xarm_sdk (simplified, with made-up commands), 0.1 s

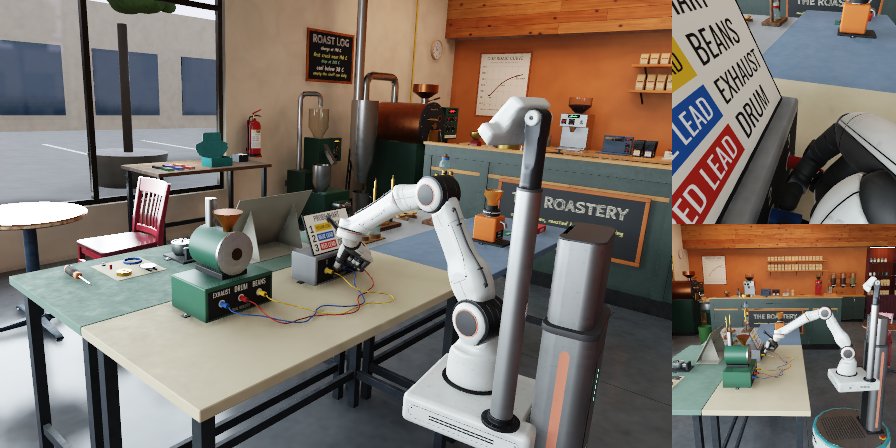R 715 -331 45, 53 -9 -84, -18 -98 -1, 2, tips 22 51 154, 26 84 157, 9 64 89, -14 61 80, -31 59 72. Base. Camera -329 1309 691, 53 -81 -24, -83 -56 4
arm.set_servo_cartesian([714.7, -330.6, 45.1, -179.6, -32.6, -10.5])
arm.set_gripper_position(10)
arm.move_thumb(22.0, 51.1, 154.5)
arm.move_index(26.4, 83.9, 156.9)
arm.move_middle(9.4, 64.2, 88.9)
arm.move_ring(-14.1, 61.2, 79.7)
arm.move_little(-31.2, 59.4, 72.4)
base.move(0.0, 0.0, 0.0)

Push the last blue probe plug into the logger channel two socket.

arm.set_servo_cartesian([711.3, -330.4, 48.6, -179.6, -32.6, -10.5])
arm.set_gripper_position(45)
arm.move_thumb(22.5, 45.6, 154.4)
arm.move_index(25.3, 89.4, 156.9)
arm.move_middle(9.4, 63.2, 91.8)
arm.move_ring(-14.2, 59.8, 81.5)
arm.move_little(-30.4, 57.9, 73.9)
